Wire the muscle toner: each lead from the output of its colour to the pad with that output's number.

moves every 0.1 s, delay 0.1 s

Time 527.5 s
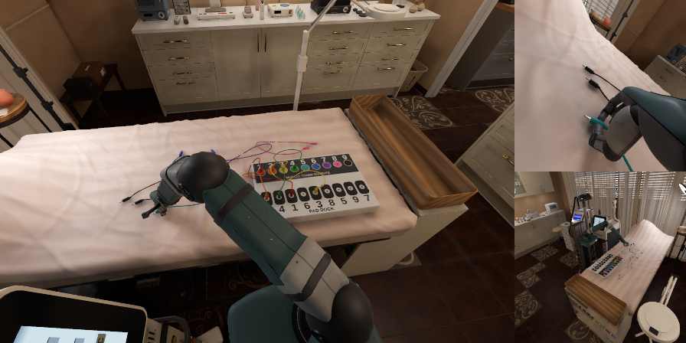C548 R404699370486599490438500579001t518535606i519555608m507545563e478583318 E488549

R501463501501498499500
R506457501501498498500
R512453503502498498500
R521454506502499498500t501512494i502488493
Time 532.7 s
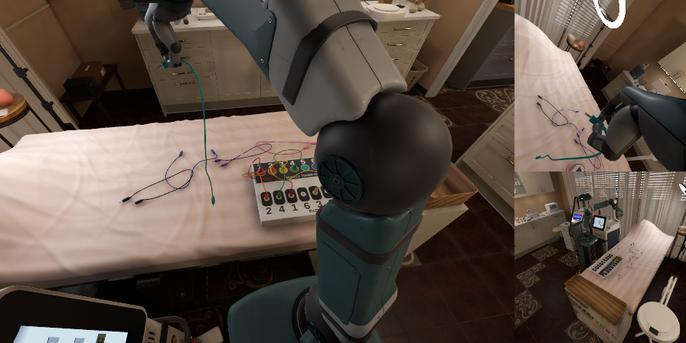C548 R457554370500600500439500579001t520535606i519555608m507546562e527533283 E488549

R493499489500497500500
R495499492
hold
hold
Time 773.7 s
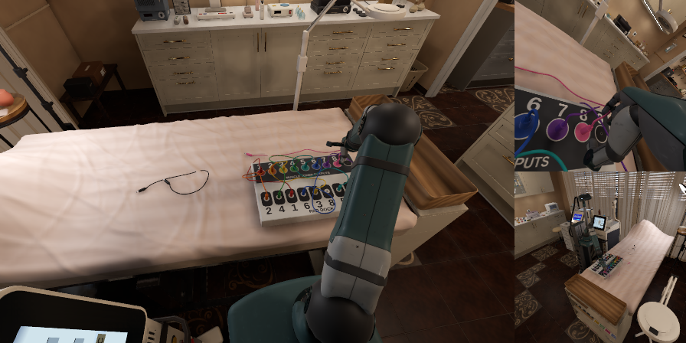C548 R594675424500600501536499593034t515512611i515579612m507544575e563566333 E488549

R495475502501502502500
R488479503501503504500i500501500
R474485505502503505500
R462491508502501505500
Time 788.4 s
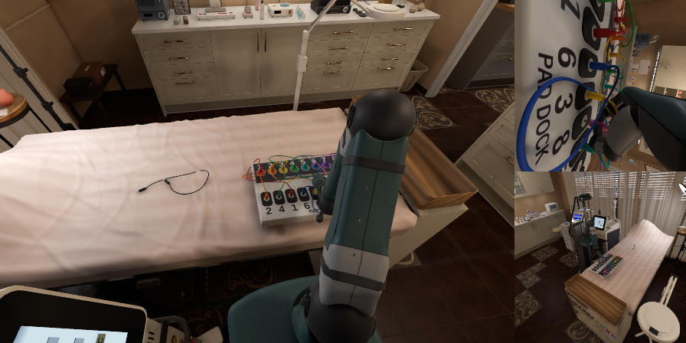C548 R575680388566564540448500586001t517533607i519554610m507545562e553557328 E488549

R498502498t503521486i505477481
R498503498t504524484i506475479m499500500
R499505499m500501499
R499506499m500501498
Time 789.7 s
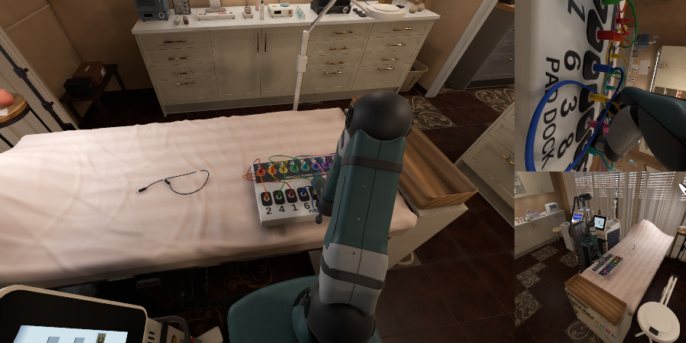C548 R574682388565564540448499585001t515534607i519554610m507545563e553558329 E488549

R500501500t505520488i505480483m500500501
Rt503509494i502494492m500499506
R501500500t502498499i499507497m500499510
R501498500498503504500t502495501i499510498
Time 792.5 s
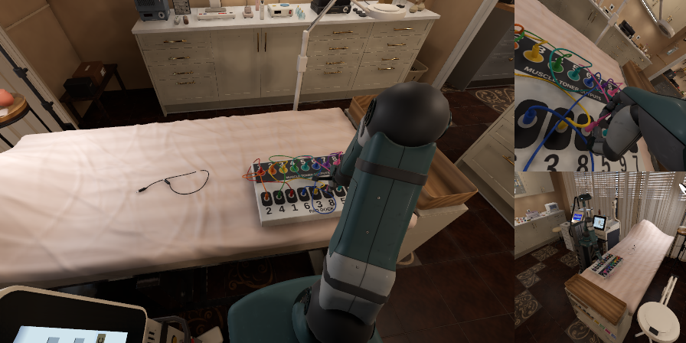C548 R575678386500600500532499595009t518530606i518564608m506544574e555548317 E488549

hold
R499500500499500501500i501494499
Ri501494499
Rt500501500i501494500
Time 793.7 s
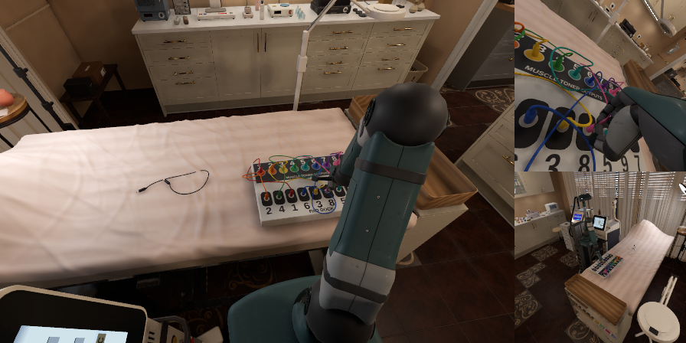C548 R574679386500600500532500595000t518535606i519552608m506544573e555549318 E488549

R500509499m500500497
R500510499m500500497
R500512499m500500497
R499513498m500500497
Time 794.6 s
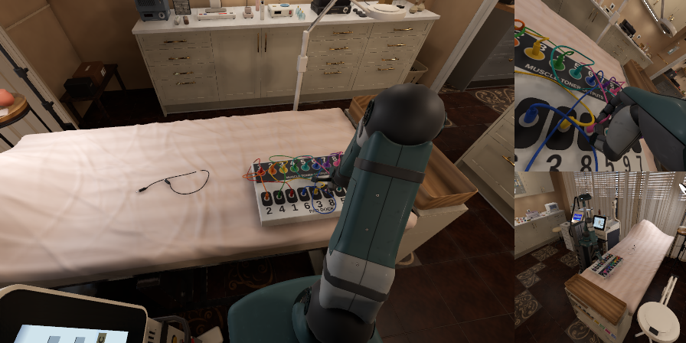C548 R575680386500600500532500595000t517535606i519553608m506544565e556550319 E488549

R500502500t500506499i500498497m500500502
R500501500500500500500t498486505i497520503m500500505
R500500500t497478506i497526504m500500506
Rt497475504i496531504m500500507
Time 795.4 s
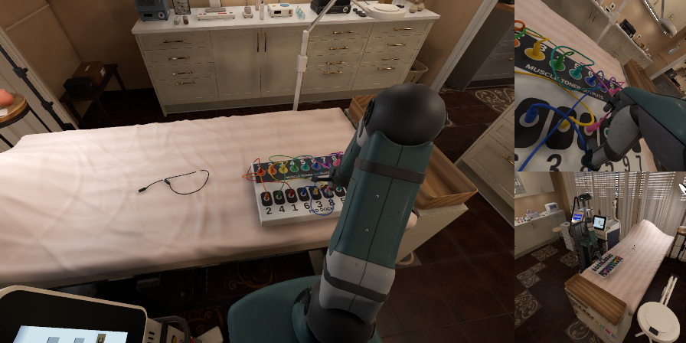C548 R574680386500600500532500595039t515512611i514589611m506544577e555549319 E488549

R500499500i500500501
Ri500497501m500500499
Ri501495500
Ri501494500m500500498
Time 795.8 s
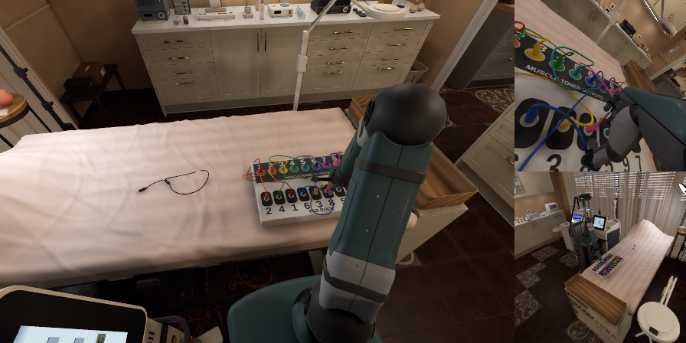C548 R574680386500600500532500595039t515512611i514588611m506544577e555549318 E488549

R500498500i501494500
R500496500i500495501m500500498
R500493500i500496501
R500489500
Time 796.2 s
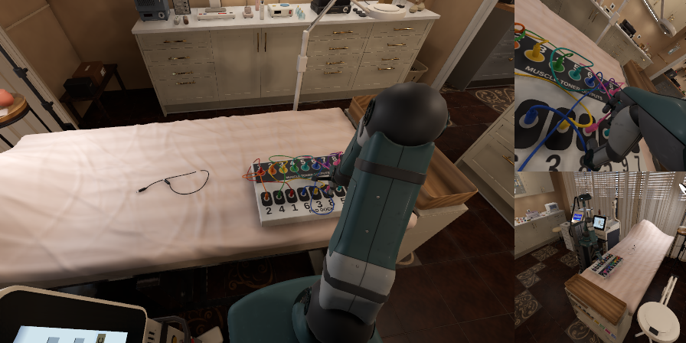C548 R574679386500600500532500595036t515512611i515582612m506544575e555549318 E488549

R501485500
R501479500
R499475500
R493477500501501502500i500501499
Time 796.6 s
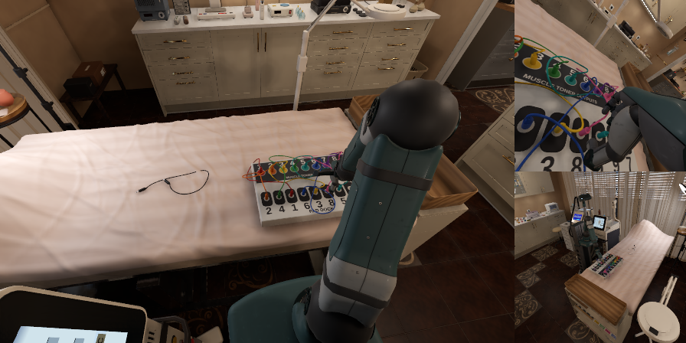C548 R574671386500600500532500595035t515512611i515580612m506544574e553545313 E488549

R485481501501502504500
R471488502501499504500i500501500
R458494502501496504500
R450497503501493503500
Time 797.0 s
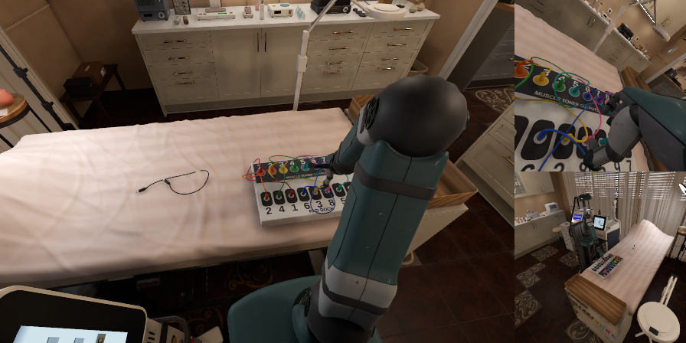C548 R565664386495600501532500595035t515512611i515582612m506544574e549541307 E488549

R447499503501492503500
R445500503501492503500
R444500503501492504500
R444500503500492504500
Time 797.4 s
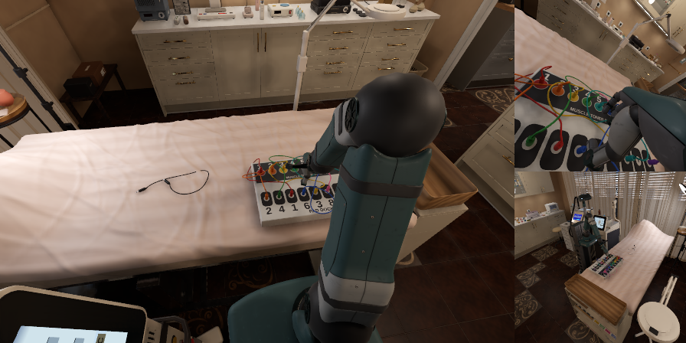C548 R543663388491600502521500598035t515512611i515582612m506544574e542540306 E488549

R444500502500491503500
R444500502501491503500
R444500502501492504500
R444500502500492504500
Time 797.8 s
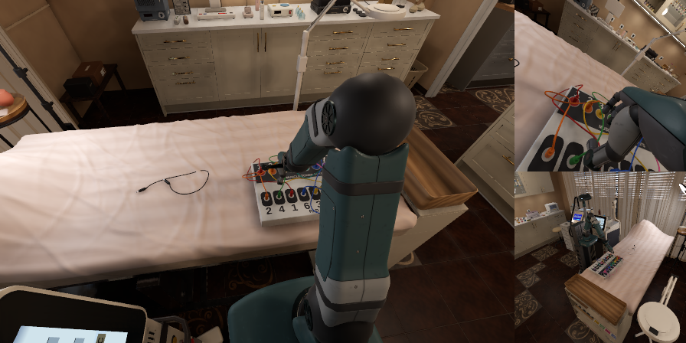C548 R520663389486599501508500600035t515512611i515582612m506544574e535540307 E488549

R445500503500492503500
R445500502500492503500
R444500502500493504500
R445500502500493504500
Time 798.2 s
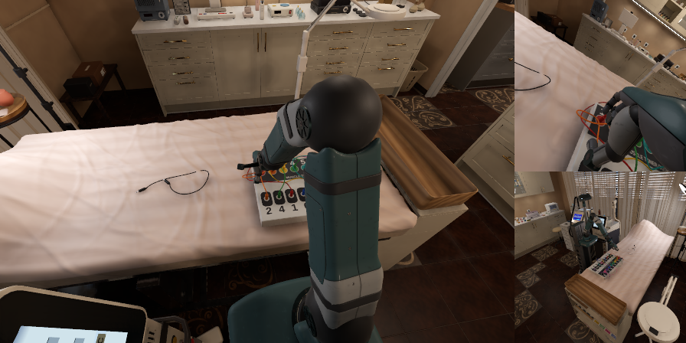C548 R497663390482598499496500600035t515512611i515582612m506544574e528542309 E488549

R445500502500493503500
R445500501500493504500
R445500501500494504500
R445499502500495504500
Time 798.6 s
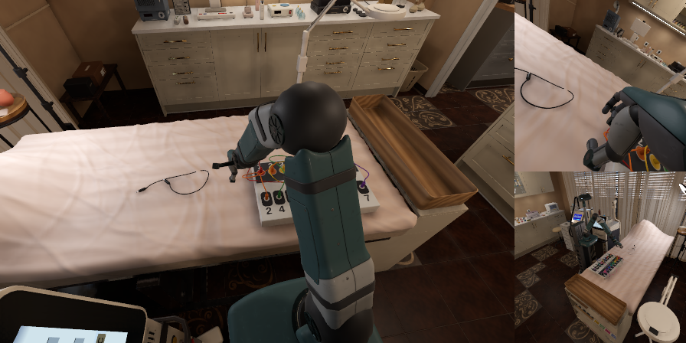C548 R474663391477597497486500599035t515512611i515582612m506544574e519546312 E488549

R446500502499495503500
R446500501499495503500
R446500501500495504500
R446499501500495504500
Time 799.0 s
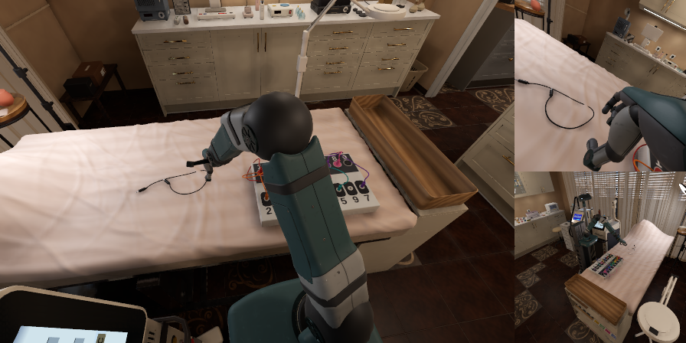C548 R450663392473596493478501598035t515512611i515582612m506544574e510551315 E488549

R446499501499496503500
R447499502499496504500
R451500502500497504500
R469500501
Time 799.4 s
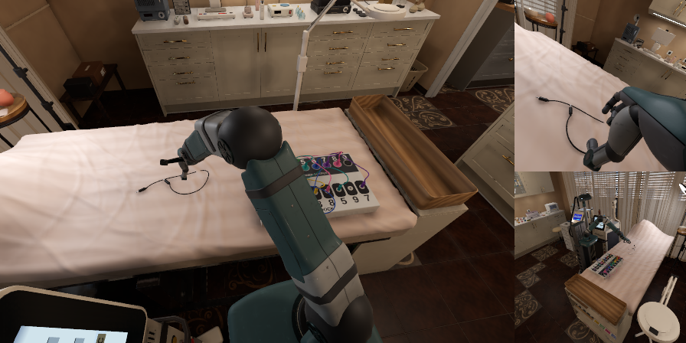C548 R425663392469595490472500596035t515512611i515582612m506544574e498560318 E488549

hold
R499499499
hold
R496500500
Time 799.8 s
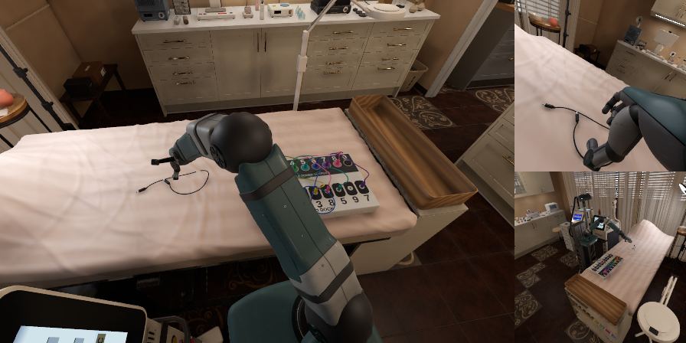C548 R422663392468594490471500596035t515512611i515582612m506544574e496561318 E488549

R478500501500498501500
R459500502499497502500
R448501502499497503500
R447502502499498503500
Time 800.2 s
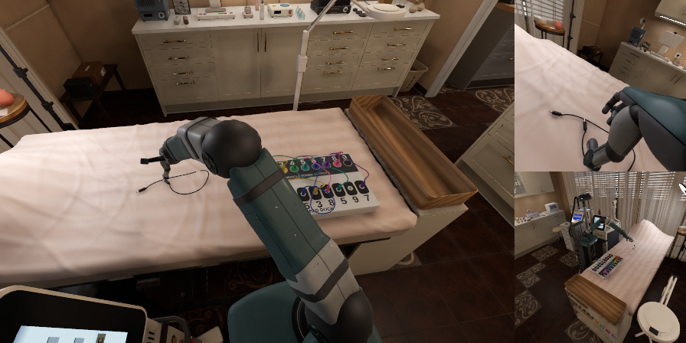C548 R410663393467594489469500595035t515512611i515582612m506544574e492565319 E488549

R452510502499498504500
R456522502
R466535501500499503500
R476544501500500503500
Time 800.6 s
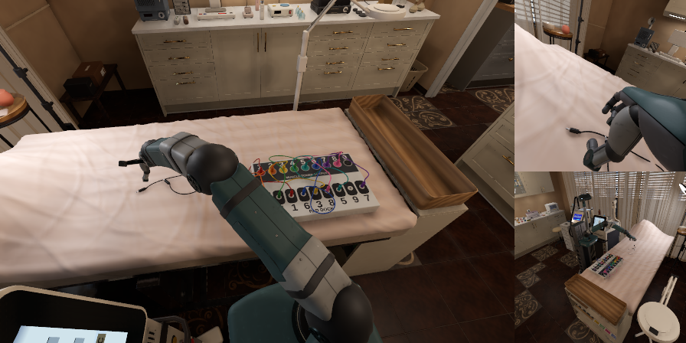C548 R388672394463592486466501594035t515512611i515582612m506544574e480585322 E488549

R484544500
R487540500500500502500
R490531501
R494522501500501502500
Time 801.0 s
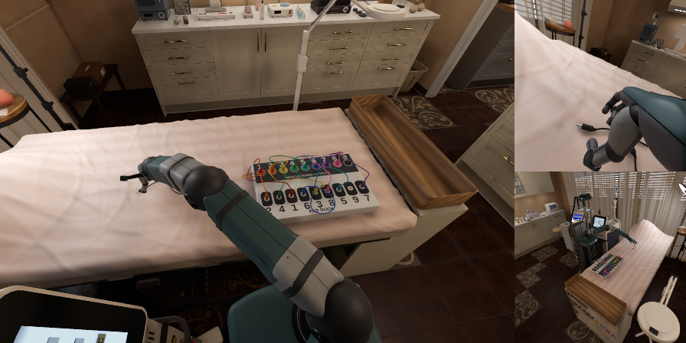C548 R382689394461591485466500594035t515512611i515582612m506544574e475602324 E488549

R497512500
hold
hold
hold
hold
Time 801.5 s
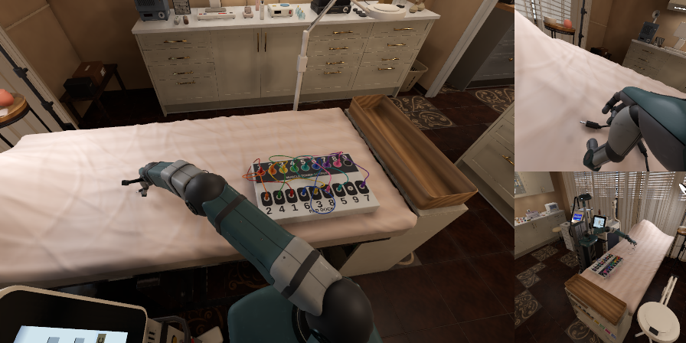C548 R381692394460590486466500594035t515512611i515582612m506544574e474605324 E488549

hold
R501499501
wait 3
Rt502511496i502488496
Rt502512496
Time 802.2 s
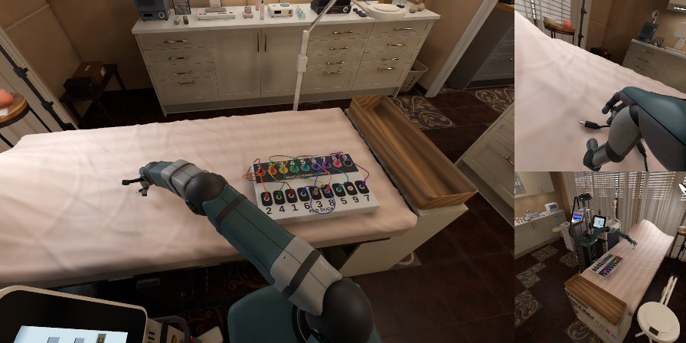C548 R381691394460590486466500594035t515512611i515582612m506544574e474605324 E488549

hold
Rt500502499i500496498
Rt500501498i501492497m500500498
Rt500498500i500499500m499500500
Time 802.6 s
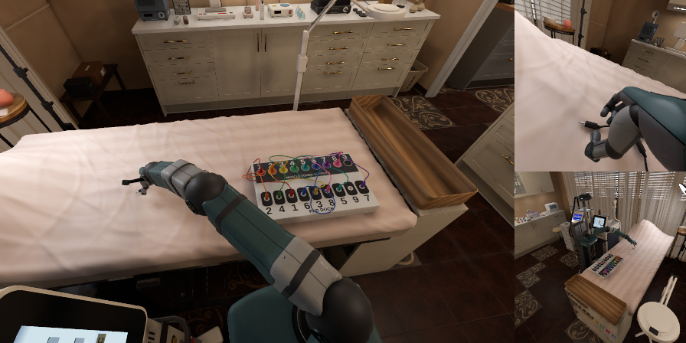C548 R381691394460590486466500594018t517523607i517570608m506544574e474605324 E488549

Rt501502500m500500501
Rt501507498i501495498m500500499
Rt500502500i500501500m500500501
hold
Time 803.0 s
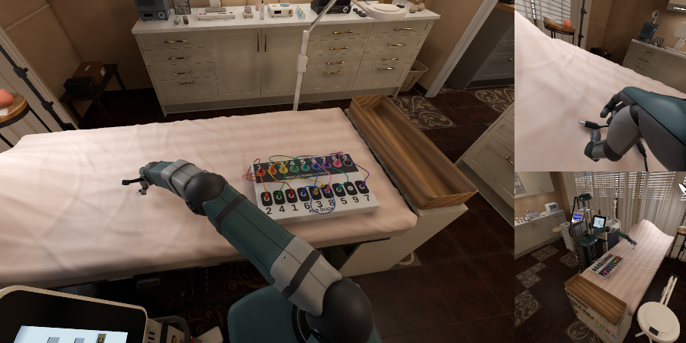C548 R381691394460590486466500594012t517527606i518565606m506544573e474605324 E488549

R498504501t500498501m500500501
R493511504500499499500
R491516504
R493517503
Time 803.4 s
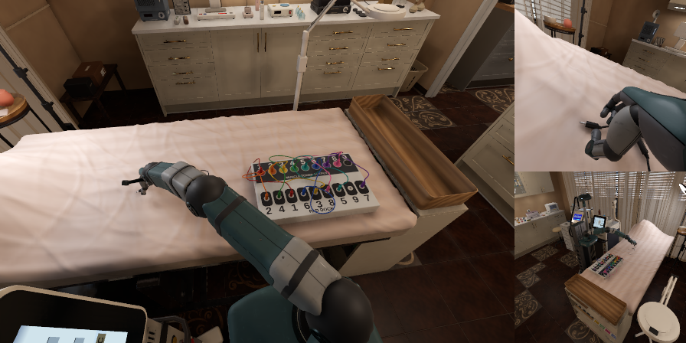C548 R380693395460591485466500594015t517525606i517568607m506543575e474610324 E488549

R496514502
R498511501
R500508500
hold
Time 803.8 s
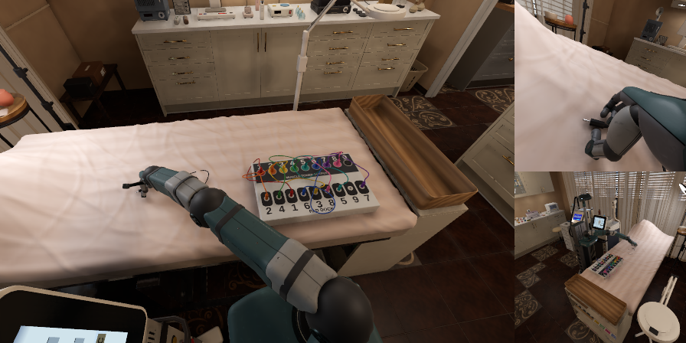C548 R378700396461591485465500594015t517525606i517568607m506544574e474620324 E488549

hold
R502494500t500505500i500495500
R505489499
R504490499
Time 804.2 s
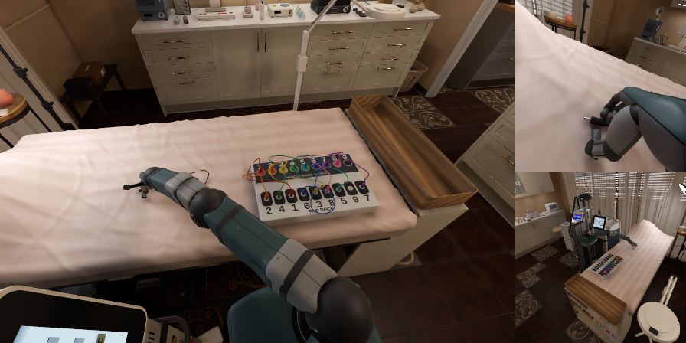C548 R378700395461591485465500594014t518526606i517568608m506543574e474619324 E488549

Ri501495500
Rt500501500i501495500
Rt500497500i501495500
Ri500495500
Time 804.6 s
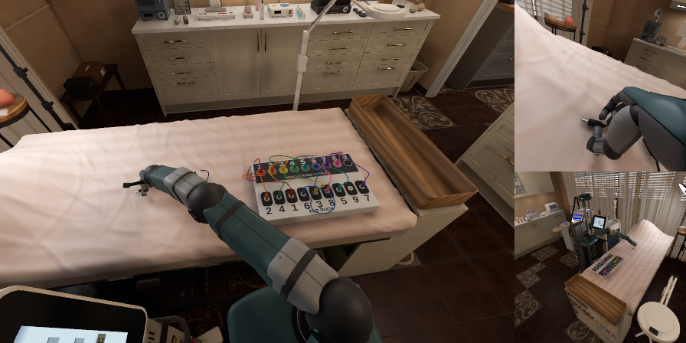C548 R379697395461591485466500594006t518531606i518560608m506543574e474615324 E488549

Ri500495500
Ri500495500
Ri501495500
Ri501497500
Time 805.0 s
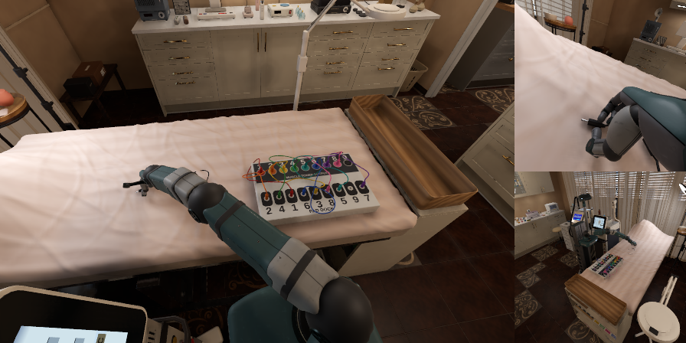C548 R379697395461591485466500594007t518528606i519556608m506543574e474615324 E488549

Rt500504499i500497498m500500499
Rt500504500i500498500m500501500
Rt500505500m500500501
Rt500504501m500500501
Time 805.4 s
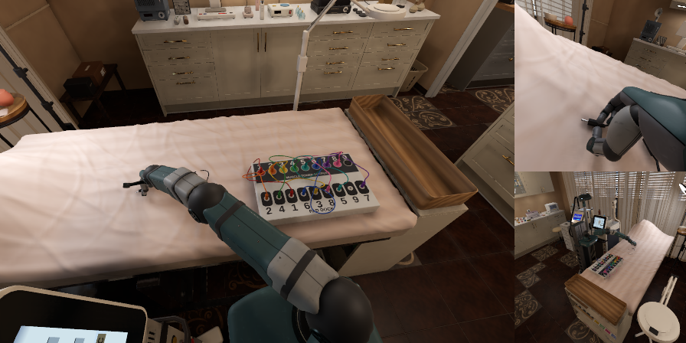C548 R379697395461591485466500594002t518530606i519552607m506543574e474615324 E488549

Rt500505500i500499500
Rt500505500
Rt500505500
Rt500504500
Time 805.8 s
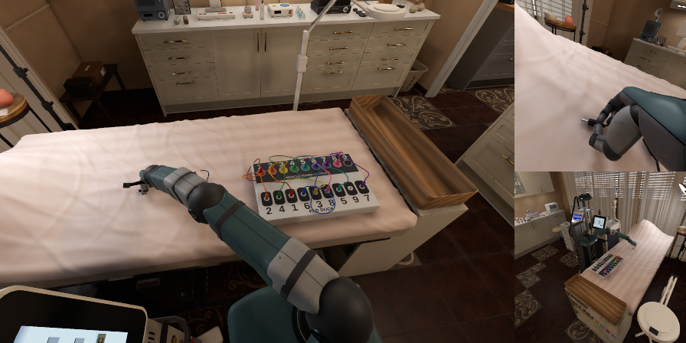C548 R379697395461591485466500594000t518536607i519551608m506543575e474615324 E488549

Rt500505500
Rt500505500
Rt500502498i500497498m500500499
Ri501497498m500500497
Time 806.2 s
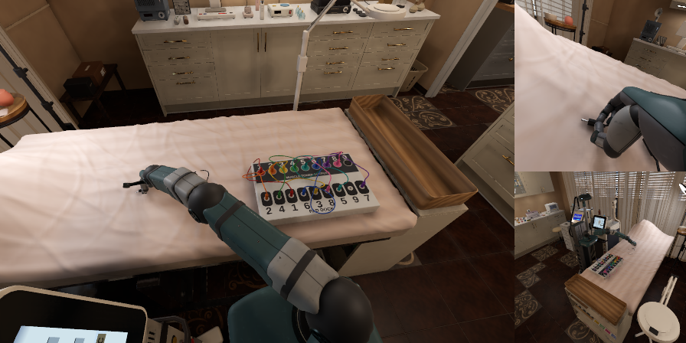C548 R379697395461591485466500594000t517540607i519552609m506543575e474615324 E488549

Rt501501498
Rm500500497
Ri500498499m500500497
Rm500500497
Rt500502499
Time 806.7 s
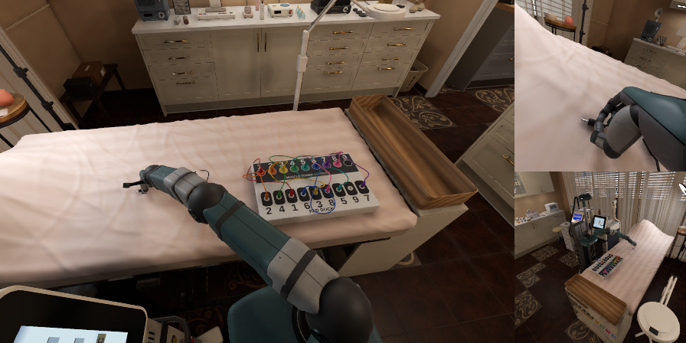C548 R379697395461591485466500594000t518539606i519551608m506544570e474615324 E488549

R501499500t500498500i500503500m500500501
Rt499492501i498511500m500500502
R500499500t499487500i498517500m500499504
Rt499488501
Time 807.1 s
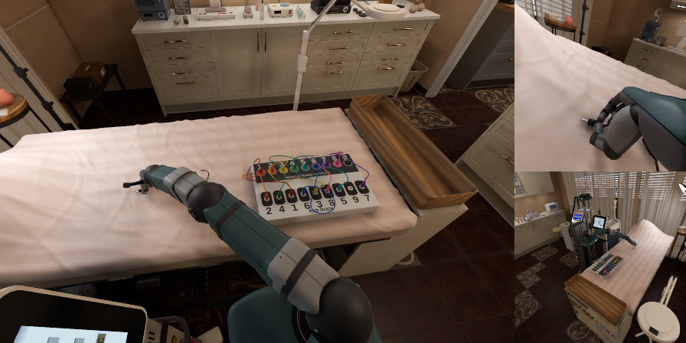C548 R379697395461591485466500594000t517535606i519557608m506543571e474614325 E488549

Rm500500502
Rt500497500m500501502
hold
hold
R499500501
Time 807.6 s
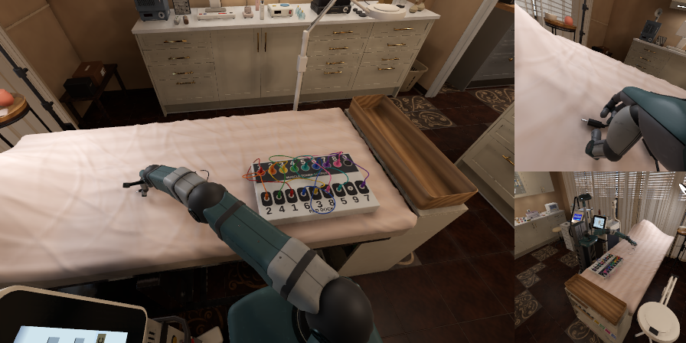C548 R379697395461591485466500594015t517526607i517568608m506543574e474614324 E488549

R498500501
R497499501
R497498501
hold
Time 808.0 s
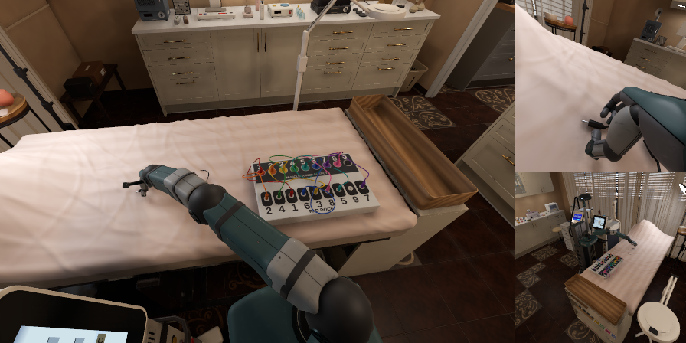C548 R378697396461591485465500594015t517525606i517568608m506544574e474617324 E488549

hold
hold
R500504500
R499508500
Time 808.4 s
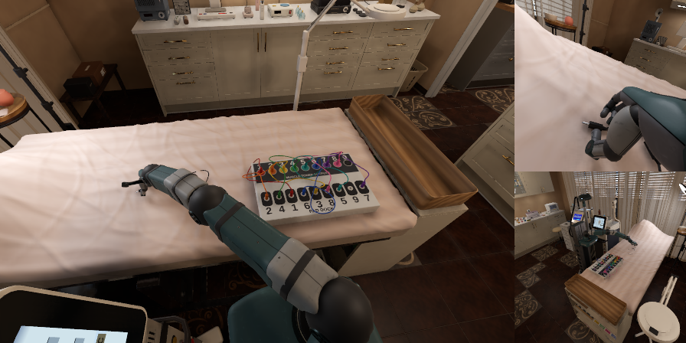C548 R378697396461591485465500594015t517525606i517568608m506544574e474617324 E488549

R499509500
R500507500
hold
hold
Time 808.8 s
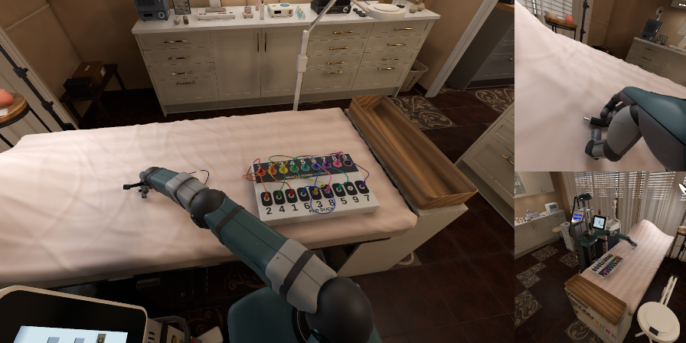C548 R378700396461591485465500594015t517525606i517568608m506544574e474621324 E488549

Rt500505500i500495500
hold
Ri500495500
Ri500495500
Ri500495500
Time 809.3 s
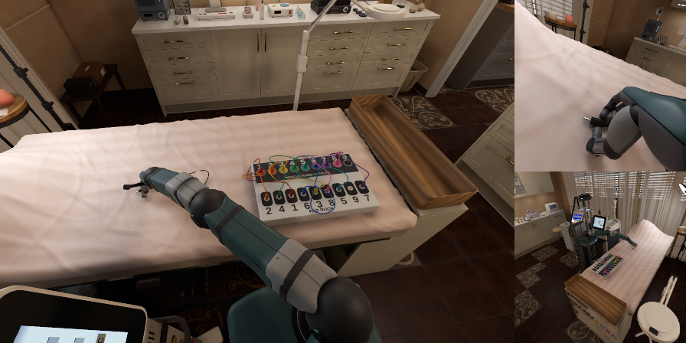C548 R378700396461591485465500594009t517529606i518564608m506544574e474621324 E488549

Rt500502500i500495500
Rt500503500i500495500
Rt500504500i500495500
Rt500504500i501495500
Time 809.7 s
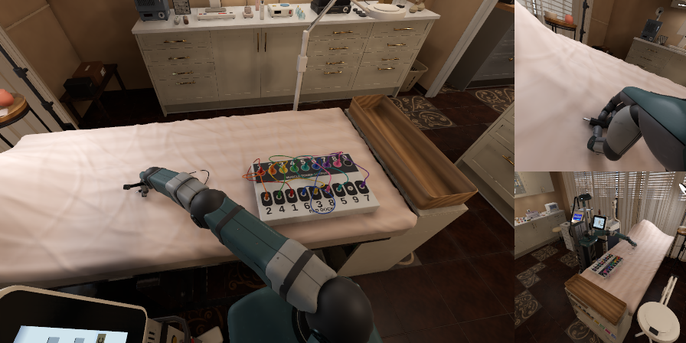C548 R378700396461591485465500594004t517532606i518558608m507544574e474621324 E488549

Rt500500499i500498499
Rt501503498i501496497m500500498
Rt501507496i501493495m500500497
Rt501505497i501495497m500500497
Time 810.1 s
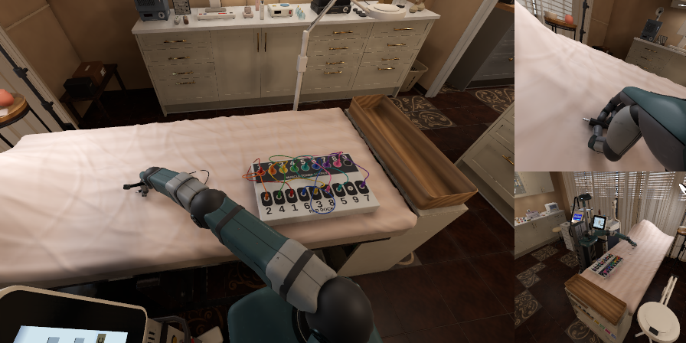C548 R378701396461591485465500594002t518533606i519556608m507544573e474621324 E488549

Rt500502499i500498499m500500497
Rm500500497
Rm500500497
Rm500500497
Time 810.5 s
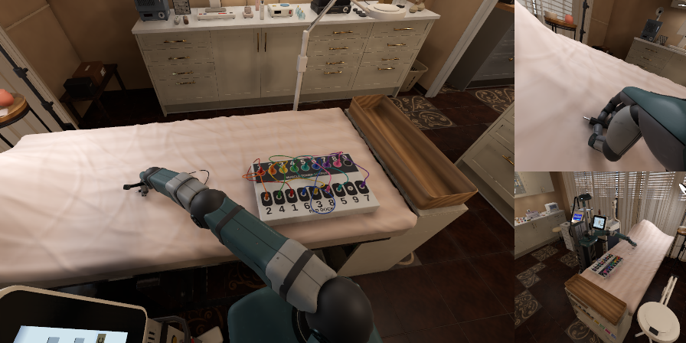C548 R378701396461591485465500594001t518534606i519557608m507544570e474621324 E488549

hold
Rm500500497
hold
hold
Rm500501498
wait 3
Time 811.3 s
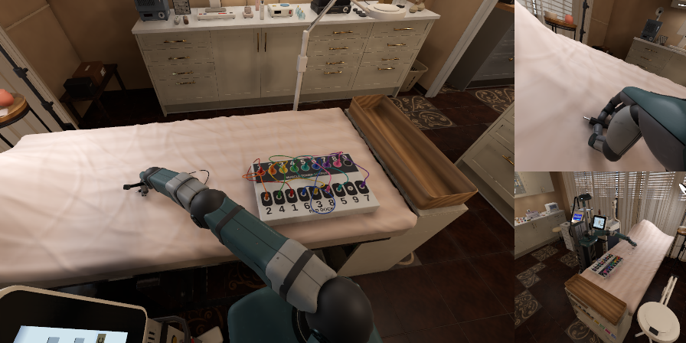C548 R378700396461591485465500594002t518534606i518557608m507545564e474621324 E488549

hold
hold
hold
R500499500
hold
hold
R500500500
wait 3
R502499498502495496500t499504498i501494497m500500501
R505499496504490491500t500508496i502490494
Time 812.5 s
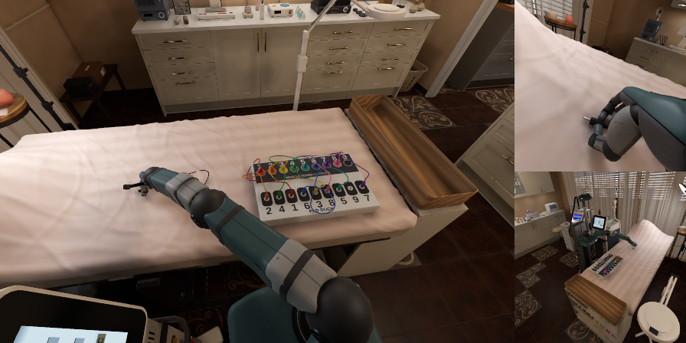C548 R378700396461591485465500594002t518534606i518557608m507545564e474621324 E488549

R506499495505487490500m500500499
R506499495506487490500t501510495i502489494
R506500495506487490500
R505498496505488491500
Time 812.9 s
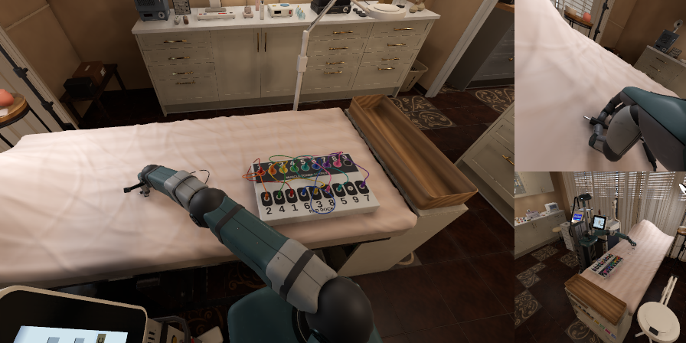C548 R381700394478597488448499585001t518534606i519555607m507545563e473619324 E488549

R503491497503492494500
R501482499
R500470500501498499500
R501461500501498499500
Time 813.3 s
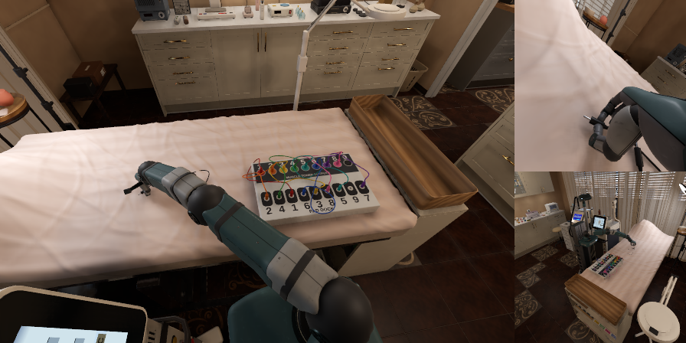C548 R382697393486598490440500580001t518534606i519555608m507545563e473615324 E488549

R502453500502497498500
R504448500502496498500
R507446501502496498500
R509447501503496498500
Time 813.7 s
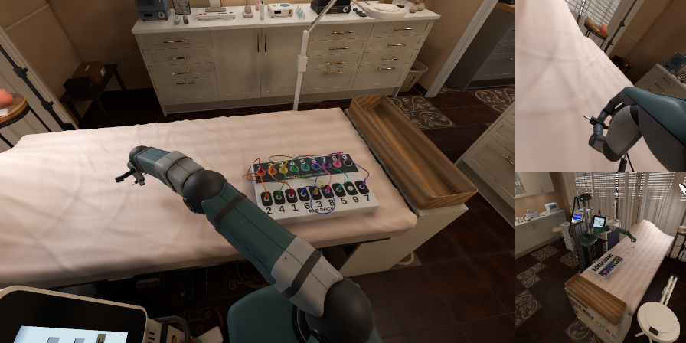C548 R383677393489599492436499577001t518534606i519555608m507545563e475599323 E488549

R510447501503496498500
R511447502503496498500
R511447502503496498500
R511447502503497498500
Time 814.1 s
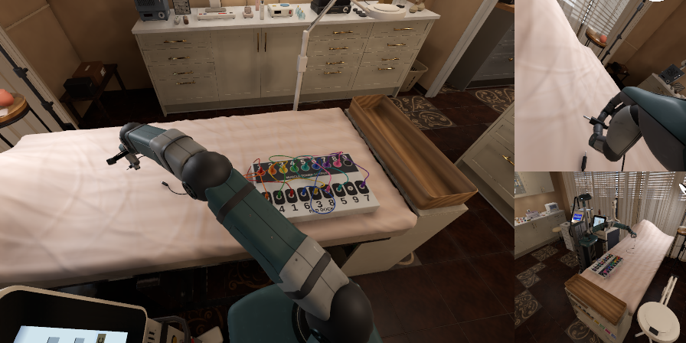C548 R387654394492600497432497573001t518534606i519555608m507545563e479583320 E488549

R511448502503497498500
R510448501504497499500
R508447500505497501500
R507446500507497503500
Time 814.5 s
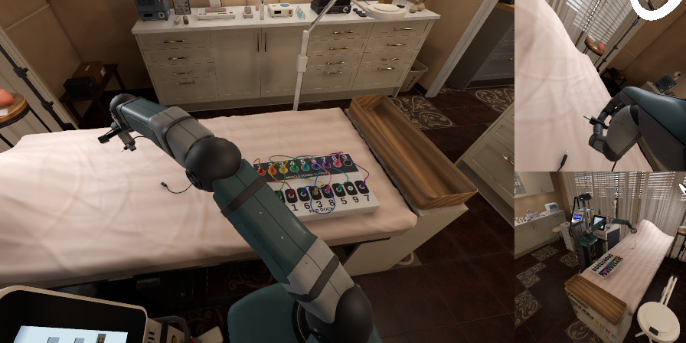C548 R392631395494600502428494570001t518534606i519555608m507545563e484572318 E488549

R505446499508498506500
R504447498509499509500
R502447497511499511500
R500448496512499513500
